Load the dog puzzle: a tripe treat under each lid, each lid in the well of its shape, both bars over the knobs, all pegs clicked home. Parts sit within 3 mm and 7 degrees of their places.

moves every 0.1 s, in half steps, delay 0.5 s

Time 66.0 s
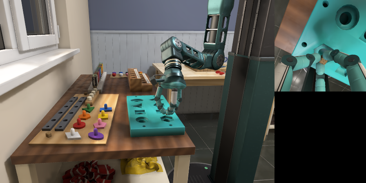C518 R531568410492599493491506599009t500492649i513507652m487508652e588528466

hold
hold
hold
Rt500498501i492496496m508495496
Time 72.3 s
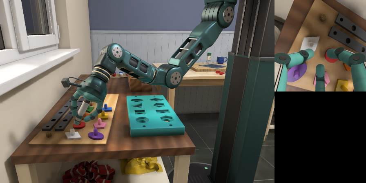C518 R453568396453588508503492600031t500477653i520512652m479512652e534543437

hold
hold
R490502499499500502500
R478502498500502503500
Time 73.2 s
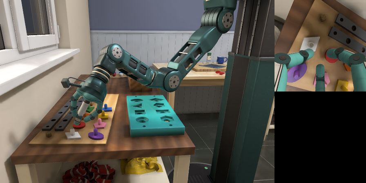C518 R452568396453588508503492600031t500477653i520512652m480512652e532544437

R442504488501502511500
R460504492
R475506495
R488504498
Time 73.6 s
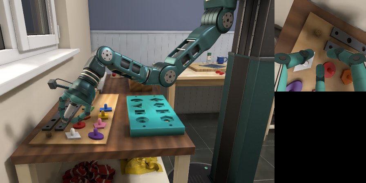C518 R440569394448585511506491599031t500477653i520512652m479512652e527537435

hold
R500500500
hold
R500502500
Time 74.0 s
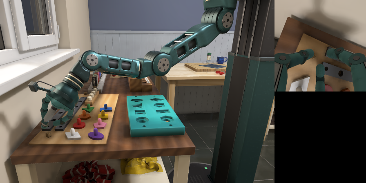C518 R427570392442580513509490599031t500477653i520512652m479512652e520524432

R500508500500498500500
R501514498502496501500
R501524498
R501530498
R500526500
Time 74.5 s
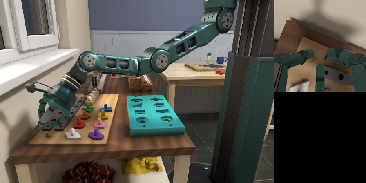C518 R426570392442580513509490599031t500477653i520512652m479512652e520524432

R500520500
hold
hold
R500500500
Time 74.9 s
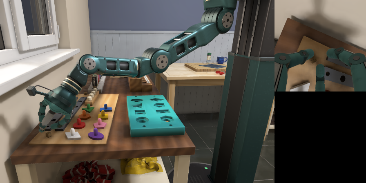C518 R426574391441580512507490599031t500477653i520512652m479512652e520524432

hold
Rt500503500i498499500m502499500
Rt500505500i493496500m507496500
Rt500505500i491495500m509495500
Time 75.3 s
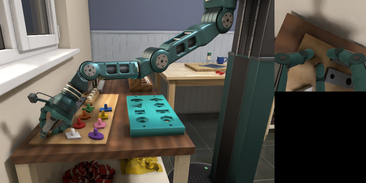C518 R426578391441580512507490599030t500477653i520512652m480512652e520523432

Rt500505500i496498500m504498500
Rt500505500i496498500m504498500
Rt500502499i498499499m502499499
Rt500504498i494496497m508496496
Rt500507496i491495495m512493494
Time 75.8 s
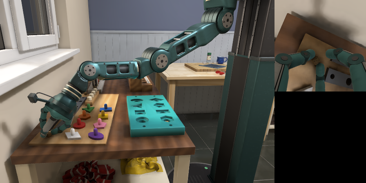C518 R426578391441580512507490599023t500480653i517510653m483510653e520523432

R500498500t500508496i491495495m512494494
R500490500t500509496
R503480503
R517466504
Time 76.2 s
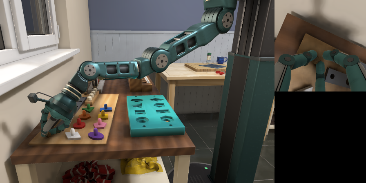C518 R426578391441580512507490599015t500483653i512507652m486508653e520523432

R532460509
R543468510500508497500
R548480511498518496500
R559490513497528495500
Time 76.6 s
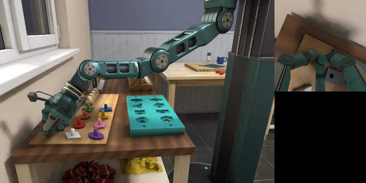C518 R426576391441580512507490599006t500484652i503502647m488507652e520524432

R572494516498532493500
R584496518498534493500
R594496522498534496500
R598498523500534497500
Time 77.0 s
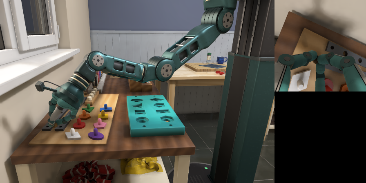C518 R435569394443581515513491599006t500484652i503502647m488507652e526535433

R598498523501536496500
R598498523503536497500
R600500521503536500500
R600500521503536500500
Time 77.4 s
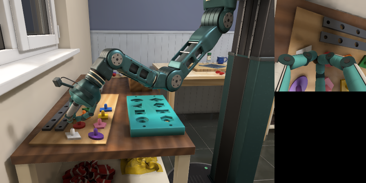C518 R453568398451584526536492593006t500484652i503502647m488507652e537546433

R598498523504536501500
R598498523506534502500
R594498522507532501500
R581498519507528501500
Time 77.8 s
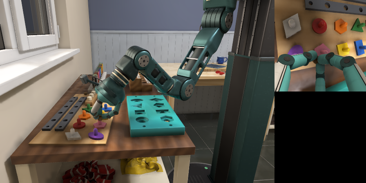C518 R475567403461584537559492581006t500484652i503502647m488507652e549554432

R565498513506524502500
R545500509506516502500
R526500506504510501500
R510500503
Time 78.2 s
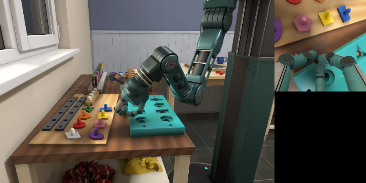C518 R494567408469583547575491566006t500484652i503502647m488507652e557558432

hold
R500500500
hold
hold
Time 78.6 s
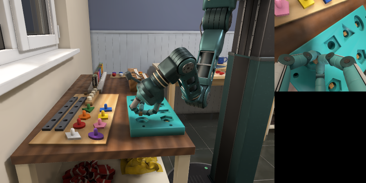C518 R507567411475581554584491553006t500484652i503502647m488507652e564560431

R502506501
R502510501
R503512503
R504512501
R503508500
hold
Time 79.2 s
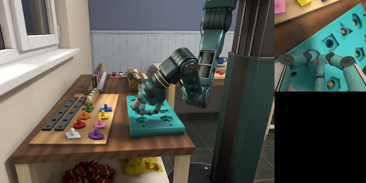C518 R507567411476580555585490552006t500484652i503502647m488507652e565560431

hold
R499502502t500506497m508496496
Rt500502499m503498499
R500502500t500499500i501500500m499500500
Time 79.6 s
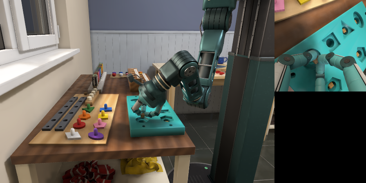C518 R508569411476580555585490552006t500484652i503502647m488507652e566562433

R500502500t500499500i501501500m499501500
R500502500t500498500i502501501m498501500
Rt500498500i503502501m498501500
R494492500500502497500t500494500i508505502m494503500
R485480503502504494500t500495500i511507503
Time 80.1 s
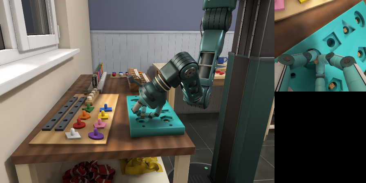C518 R508570411476580555585490552007t500483652i503502647m487507652e566562433

R464472514503504487500t500498500i512507504
R444472529503502481500i509505503
R427474546501498480500
R419476560498494480500i503502501
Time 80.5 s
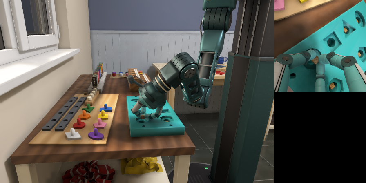C518 R508570411476580555585490552012t500480652i505503647m485509653e565561432

R417482571496488483500t500499500i502501501
R419488578494484485500
R422492581492480488500
R426494582491478489500
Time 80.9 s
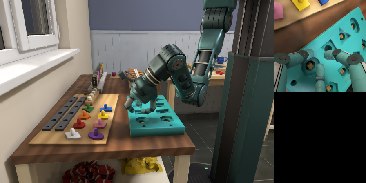C518 R499564416486581557584480550027t500477652i517510651m480511653e554556430

R429500584491476492500
R431504585491474495500
R435506587490472497500
R437506588490470499500
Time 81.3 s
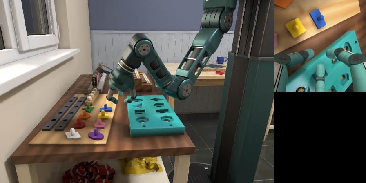C518 R484561429492584554577471557029t500477652i520511652m480511653e543552436

R438508589492468501500
R439512588493468502500
R443512583496470502500
R446512580496470502500
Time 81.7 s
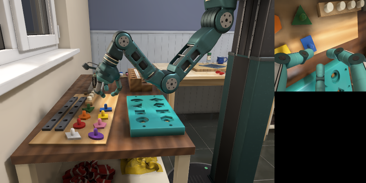C518 R468561447489588546564471571030t500476652i520511652m480511653e533549448

R443510583496468502500
R442512585497466503500
R440512583499466504500
R443512580499470504500
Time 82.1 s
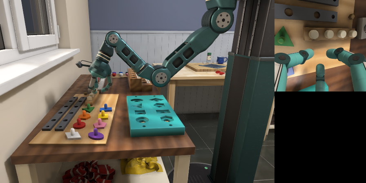C518 R453564468478591536543476587030t500476652i520511652m480511653e526545466

R449518570500474503500
R458524556500480503500
R473522535500486500500
R485516518500492500500
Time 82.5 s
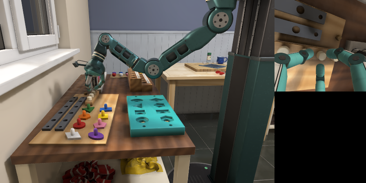C518 R440567486469591527521479595030t500476652i520511652m480511653e520536479

R494508508
hold
R500498500
hold
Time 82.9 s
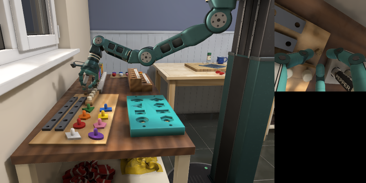C518 R430571500464591521505479598030t500476652i520511652m480511653e514523488

hold
R500506497
R500514497500502500500
R500524497
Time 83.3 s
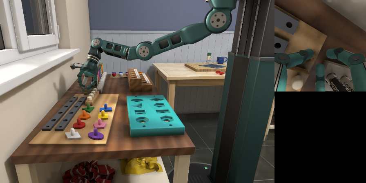C518 R428572502463591520502479598030t500476652i520511652m480511653e513521489

R501528498502502501500
R501526498
R500520500
hold
hold
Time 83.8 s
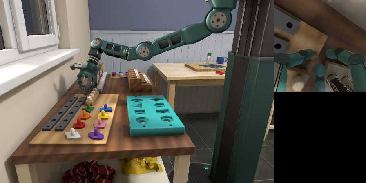C518 R428573502463591520503479598030t500476652i520511652m480511653e513521489

hold
R500502500
Rt500505500i496498500m505497500
Rt500510500
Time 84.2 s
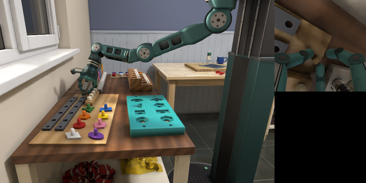C518 R428579501463590521504479598029t500477652i520511652m480511653e514522488

Rt500507500i496498500
Rt500504500i496498500m505497500
Rt500499500i496498500m501500500
Rt500501500i499500500m502499499
Rt500505498i496498498m505497497
Rt500508496i493496495m509495495
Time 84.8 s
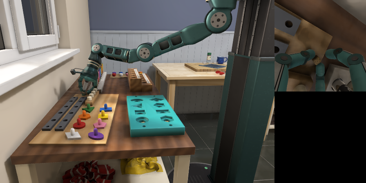C518 R428579501463590521504479598022t500481652i517510652m483510653e514522488

Rt500509496i491495495m511493494
hold
Rt500505498i499500500m507496497
R500500500i501501501
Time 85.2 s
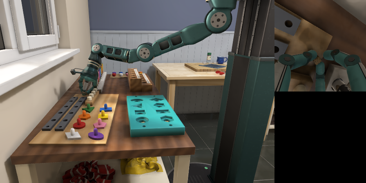C518 R428579501463590521504479598017t500484653i514508652m485509653e514522488

hold
Rm507495496
hold
R500494500
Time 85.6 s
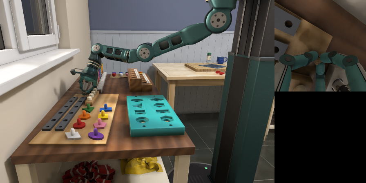C518 R428579501463590521504479598009t500486652i507504648m486508652e514522488

R500482500t500503499i502501501m504497498e497484500
R500466500m504497498e497464500
R500456500i502501501m504497498e497452500
R501456498m504497498e500454500
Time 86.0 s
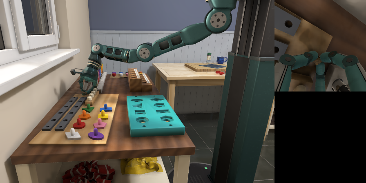C518 R428579501463590521504479598010t500485652i508505649m486508652e514522488

R501466498e500464500
R500482500e498484499
R500496500
hold
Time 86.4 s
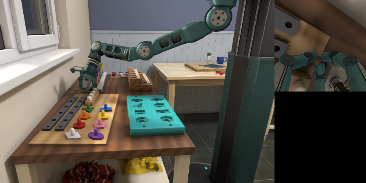C518 R428574501463590521504479598012t500485652i509505650m486508652e514516488

hold
hold
R508494494
R514490486
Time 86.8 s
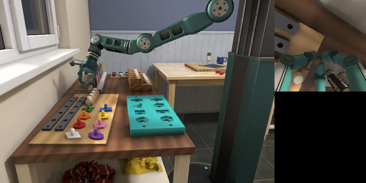C518 R428568501463590521504479598012t500485652i510506650m486508652e514512488

R528492473500504497500
R541494461500510497500
R551498452497518497500t500505498m504496498
R559500445497526497500i499499499m505496497
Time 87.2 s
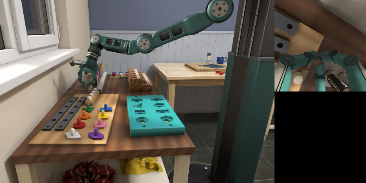C518 R428568501463590521504479598012t500485652i510506650m486508652e514513488

R567500436497530497500t500506497i498499499m507495497
R575500427497530497500t500507497i497498498m508494496
R577500424498528496500t500508496i496498498m509494495
R579500425500528497500i496498498m510493495
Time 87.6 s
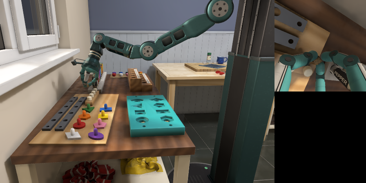C518 R435566495465591523509479597012t500485652i510506650m486508652e521526482

R579500425500528497500m510493494
R579500425498528499500m510493495
R577500424500528500500m510493495
R579500425501528498500
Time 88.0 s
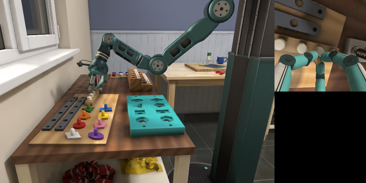C518 R448566482471592526526481595010t500486652i509505649m486508652e529537475

R579500425501528498500
R577502424501528498500
R577502424503528500500m510493495
R577502427503528500500m510493495
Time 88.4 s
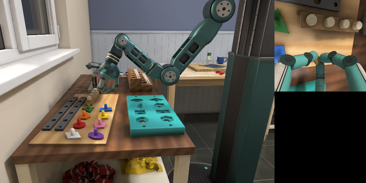C518 R468566464479593532548481586009t500486652i507504648m486508652e544549463

R568500434504530501500m510493495
R556500445504530501500m510493494
R544502456503522500500m510493494
R538502464m510493494
